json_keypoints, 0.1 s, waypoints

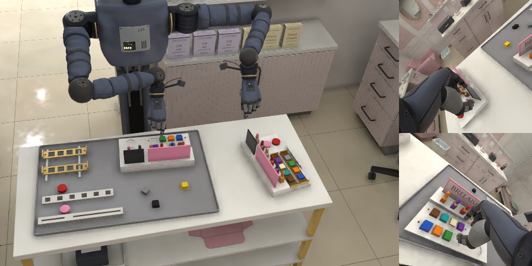R 405 59 105, 2 -1 -100, 99 -12 2, 22, tips 15 21 124, 16 73 125, 6 43 71, -10 41 62, -22 40 56. L 460 390 197, 1 0 -100, -100 10 -1, 21, tips 15 -22 124, 15 -72 125, 6 -44 74, -10 -40 66, -21 -39 60. Base. Camera 1764 -155 1468, -68 19 -71, 22 97 5
{"right": {"points": [402.4, 60.2, 224.5, 384.2, 61.8, 104.1, 426.2, 56.6, 105.1], "thumb": [15.3, 20.7, 124.3], "index": [15.6, 73.3, 125.4], "middle": [6.3, 42.6, 71.3], "ring": [-9.9, 40.5, 61.8], "little": [-21.5, 39.7, 56.0]}, "left": {"points": [459.3, 390.3, 317.4, 439.7, 392.2, 197.2, 480.1, 388.1, 197.5], "thumb": [14.7, -22.0, 124.2], "index": [15.0, -71.8, 125.4], "middle": [6.2, -43.5, 73.7], "ring": [-9.8, -40.4, 66.0], "little": [-21.0, -38.8, 59.8]}, "base": [0.0, 0.0, 0.000]}

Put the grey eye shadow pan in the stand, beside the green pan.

{"right": {"points": [461.6, 35.2, 262.9, 443.0, 40.1, 142.5, 484.1, 28.0, 143.3], "thumb": [15.4, 20.3, 124.3], "index": [14.8, 73.6, 125.4], "middle": [6.3, 43.4, 73.4], "ring": [-9.5, 40.3, 62.6], "little": [-21.5, 39.7, 58.0]}, "left": {"points": [459.0, 389.8, 317.1, 439.2, 391.8, 197.0, 480.0, 387.7, 197.2], "thumb": [14.9, -22.3, 124.2], "index": [14.9, -70.7, 125.4], "middle": [6.1, -43.7, 74.0], "ring": [-9.9, -40.1, 65.3], "little": [-20.7, -38.8, 59.8]}}
